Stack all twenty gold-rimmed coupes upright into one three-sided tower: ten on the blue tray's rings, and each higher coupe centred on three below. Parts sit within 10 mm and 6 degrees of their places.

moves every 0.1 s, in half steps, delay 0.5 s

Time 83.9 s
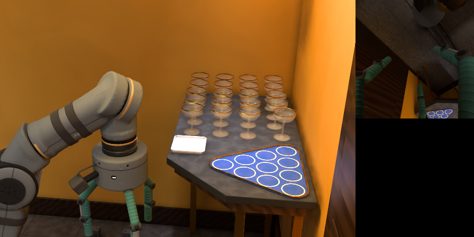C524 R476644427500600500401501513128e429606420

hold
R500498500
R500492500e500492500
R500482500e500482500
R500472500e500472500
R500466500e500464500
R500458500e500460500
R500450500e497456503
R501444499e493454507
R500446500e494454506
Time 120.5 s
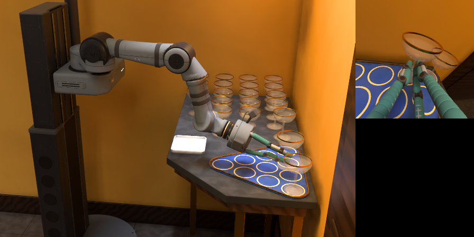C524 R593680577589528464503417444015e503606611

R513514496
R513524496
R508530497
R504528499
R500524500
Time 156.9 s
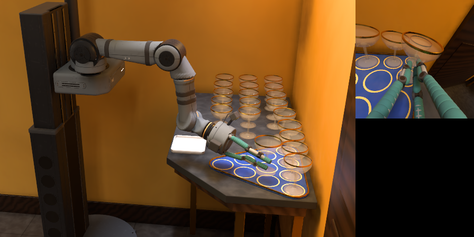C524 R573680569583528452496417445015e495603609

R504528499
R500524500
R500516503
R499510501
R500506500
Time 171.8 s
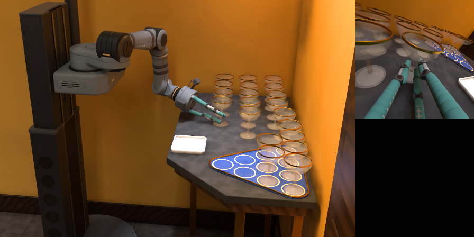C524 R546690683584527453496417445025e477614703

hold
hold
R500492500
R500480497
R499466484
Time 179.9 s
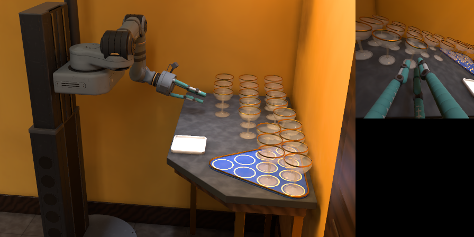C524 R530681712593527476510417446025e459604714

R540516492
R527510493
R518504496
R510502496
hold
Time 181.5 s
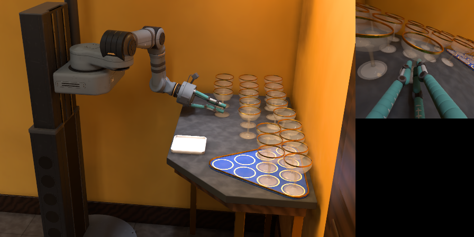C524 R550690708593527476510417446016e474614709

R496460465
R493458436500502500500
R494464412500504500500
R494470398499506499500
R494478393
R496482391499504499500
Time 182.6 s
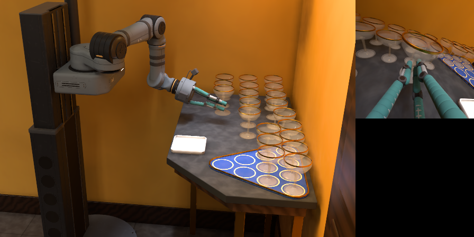C524 R548678681592528474509417445015e476598693

R503502390500504500500
R506504390500504500500
R504506391500504500500
R504508391500504500500e509508390
R507506391501504499500
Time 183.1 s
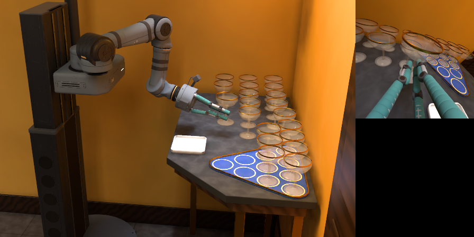C524 R549676651591528470507417445015e484597673

R507506391
R509506393500502500500
R511506393500504500500
R514506398
R514504412500502500500
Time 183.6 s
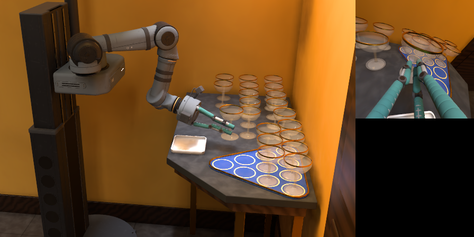C524 R550678621590528467505417445015e488599644

R513502428
R510502448
R507502467
R504500484500502500500
hold
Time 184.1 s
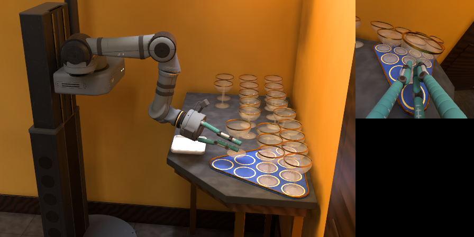C524 R553680592590527465503417445015e488601617

hold
hold
R506506497
R513514496
R513524496
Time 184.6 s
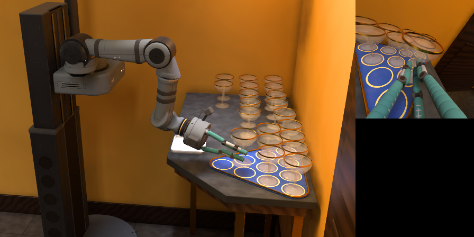C524 R556680582589527464503417445015e487601610

R510530499
R504530499
R500524500
R499516501
R500510500
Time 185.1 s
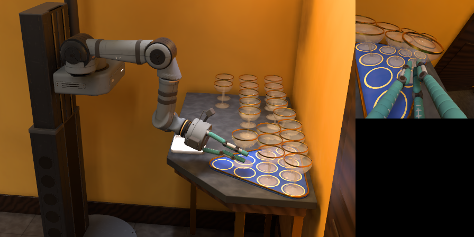C524 R557682582589527464503417445015e488604609

R500504500
hold
hold
R500504500501500501510
hold
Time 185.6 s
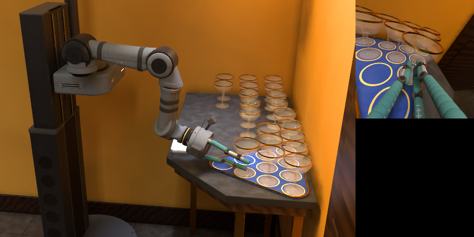C524 R558689581589527464503417445015e489610609

R500502500
hold
hold
hold
R486496506
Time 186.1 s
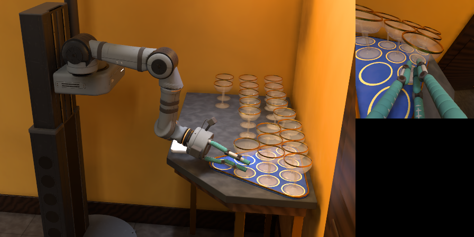C524 R558689581589528464503417444023e489610609

R467492513
R445486524
R435482534
R442484552499500499500
R459488569
R480490588499502499500e507496600
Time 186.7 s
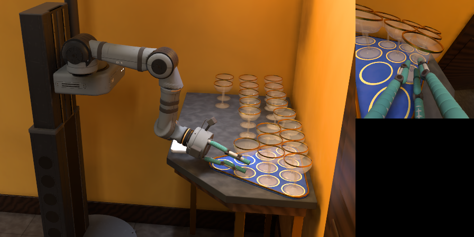C524 R556689582589528464504417444025e488609610

R496492600
R504494609e496494623
R507496609500502500500
R508494607
R508496607
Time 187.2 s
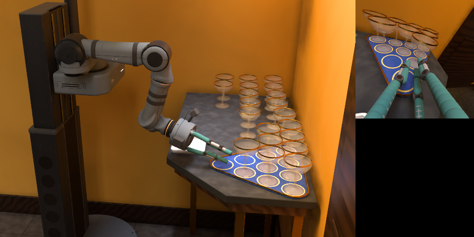C524 R542685598589528464503417444025e484606625

R507496606
R506496607500498500500
R503496607500496500500e480496593
R501496606500496500500e482496586
R499496606500494500500
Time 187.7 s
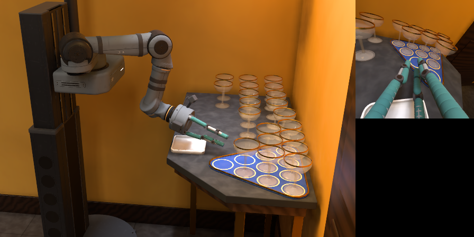C524 R543684624589528463503417444025e482604657

R491496607500492500500
R484496606500490500500
R482498606500490500500
R482498606500488500500
R479498606500486500500
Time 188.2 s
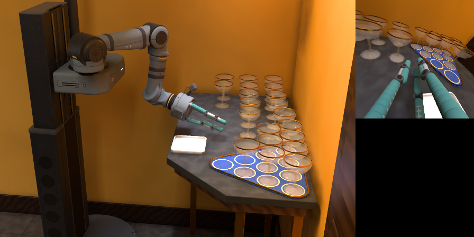C524 R544683653590528465504417444025e476603681

R474496605500484500500e472498557
R473496603500484500500e473494558
R474496605500482500500e470500549
R476496603500482500500e473498544
R477492602500482500500e477496542
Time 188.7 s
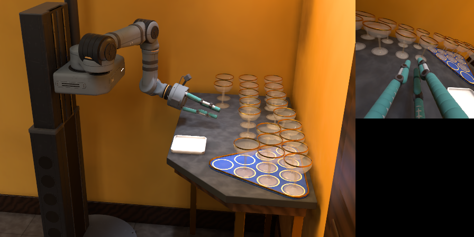C524 R539682682593527474509417445025e466603695

R482494600500482500500e480500537
R486494588500486500500
R489494571500488500500
R493496552500490500500
R497498537500492500500
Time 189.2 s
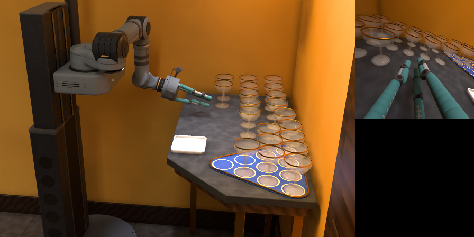C524 R532681711596527489518417448025e458603709

R499500518
hold
hold
hold
hold
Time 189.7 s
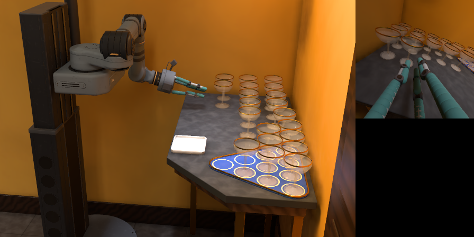C524 R529679731596527500524416450025e456603714

R516508501
R533516504
R551528503
R562534506
R564534504
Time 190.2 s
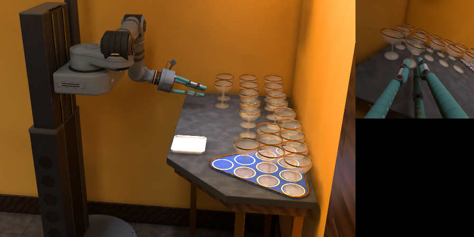C524 R529679732596527501524417450025e456603714

R558528501501498501500
R549520501
R541514501
R528510500
R518506501
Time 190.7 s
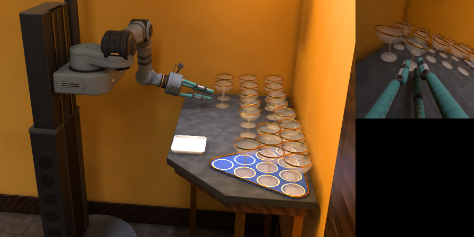C524 R541685733596527500523416450025e466611714

R508502500
hold
hold
R500500500
R500500500500500500485
